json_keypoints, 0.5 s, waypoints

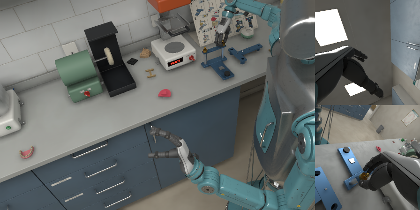R 253 -637 1022, -1 0 -100, 61 79 -1, 29, tips 15 25 124, 24 69 125, 7 69 125. L 498 217 1237, 97 -6 22, 23 9 -97, 96, tips 15 12 123, 21 -106 124, 4 -106 125. Base. Camera 328 694 1899, 19 -68 -71, -98 -13 -14
{"right": {"points": [253.9, -636.3, 1142.2, 238.2, -656.2, 1022.4, 268.2, -617.3, 1022.1], "thumb": [14.7, 24.9, 124.3], "index": [23.6, 68.6, 125.1], "middle": [6.7, 69.5, 124.9]}, "left": {"points": [381.0, 224.6, 1210.2, 511.0, 222.2, 1180.7, 484.5, 212.1, 1293.2], "thumb": [15.2, 12.0, 123.1], "index": [21.2, -105.7, 124.2], "middle": [4.1, -106.3, 125.3]}, "base": [0.0, 0.0, 0.000]}

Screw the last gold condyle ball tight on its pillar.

{"right": {"points": [252.5, -635.8, 1141.3, 239.7, -651.8, 1021.4, 263.5, -621.1, 1021.1], "thumb": [14.8, 29.0, 124.3], "index": [23.6, 62.7, 125.1], "middle": [6.7, 63.6, 124.9]}, "left": {"points": [381.4, 224.2, 1208.7, 511.8, 221.8, 1180.9, 483.9, 211.5, 1293.0]}, "base": [0.0, -0.2, 0.000]}
